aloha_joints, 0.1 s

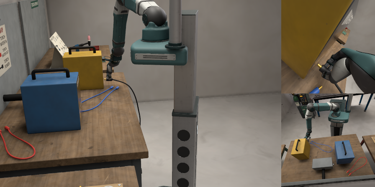R joints 50 68 96 -20 17, 454 -431 912, 15 10 -98, 44 -90 -2, 15, tips 14 33 123, 20 63 125, 3 63 125. Torso joints 867. Base. Camera -217 1565 1507, 21 -92 -32, -98 -21 -3
[0.872, 1.179, 1.674, -0.358, 0.305, 0.16, 0.014, 0.033, 0.123, 0.020, 0.063, 0.125, 0.003, 0.063, 0.125, 0.867, 0.000, 0.000, 0.000]

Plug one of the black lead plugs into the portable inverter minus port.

[0.867, 1.178, 1.667, -0.337, 0.307, 0.00, 0.018, 0.064, 0.109, 0.020, 0.042, 0.116, 0.004, 0.052, 0.121, 0.867, 0.000, 0.000, 0.001]
